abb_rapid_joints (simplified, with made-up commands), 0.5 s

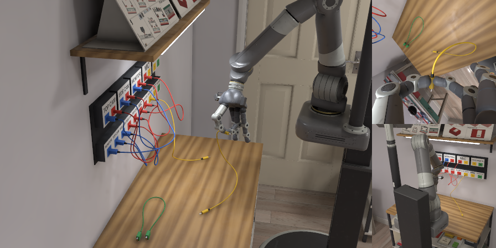R joints -73 13 -48 131 -109 -46 -66, 413 317 1073, 6 48 -88, -51 -74 -44, 3, tips 0 -18 157, 30 94 176, 0 8 159, -30 103 173. Torso joints 825. Base. Camera -7 1846 1852, 32 -85 -42, -93 -36 1
MoveAbsJ [-73.4,12.6,-48.1,130.6,-108.9,-45.7,-66.0], v10, fine, tool0;
g_MoveTo 2.5;
Set_thumb [0.0,-18.1,156.5];
Set_index [30.3,93.9,176.0];
Set_middle [0.0,7.7,159.5];
Set_ring [-30.3,103.3,173.2];
Set_torso [825.3];
Set_base [0.0,0.0,0.0];

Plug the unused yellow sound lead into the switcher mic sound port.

MoveAbsJ [-64.5,0.9,-54.6,133.8,-105.6,-59.8,-32.2], v300, fine, tool0;
g_MoveTo 0.4;
Set_thumb [0.0,-0.2,145.5];
Set_index [30.3,94.0,176.0];
Set_middle [0.0,-20.6,138.2];
Set_ring [-30.3,108.0,170.0];
